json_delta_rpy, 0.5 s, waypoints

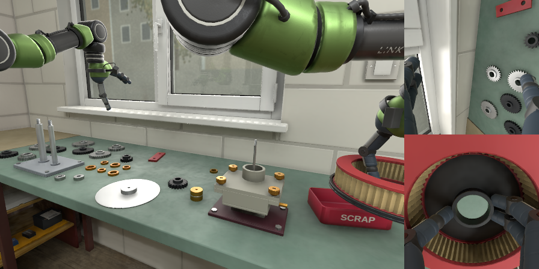R 335 -593 157, 1 1 -100, -76 -65 -1, 46, tips 0 -31 145, 12 33 146, -12 32 146. L 563 259 288, 69 1 -72, -72 1 -69, 126, tips 0 75 145, 12 -74 147, -12 -74 147. Base. Camera -121 -441 315, 89 41 -21, 42 -91 2

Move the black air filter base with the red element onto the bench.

{"right": {"position": {"x": -4.9, "y": -12.9, "z": -115.8}, "rotation": {"roll": -0.5, "pitch": 0.2, "yaw": 0.0}, "grip": 0.25, "thumb": {"thumb_x": 0.0, "thumb_y": 18.1, "thumb_z": -4.5}, "index": {"index_x": 0.0, "index_y": -17.0, "index_z": -4.1}, "middle": {"middle_x": 0.0, "middle_y": -15.9, "middle_z": -4.0}}, "left": {"position": {"x": 0.0, "y": 0.2, "z": -0.1}}, "base": {"forward": 0.1, "left": 0.0, "turn_left": 0.0}}
